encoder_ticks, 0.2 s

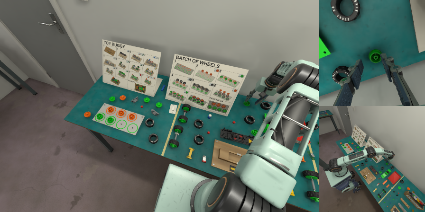R joints 19 72 2 51 0 50 -11, 700 -216 58, 14 -2 -99, 12 99 0, 46. Torso joints 402. Base. Camera -13 160 767, 53 20 -82, 35 -94 0
2266,2868,2069,2624,2044,2612,1918,46,402,0,0,2048

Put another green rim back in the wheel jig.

2257,2895,2068,2584,2044,2624,1926,46,402,0,0,2048
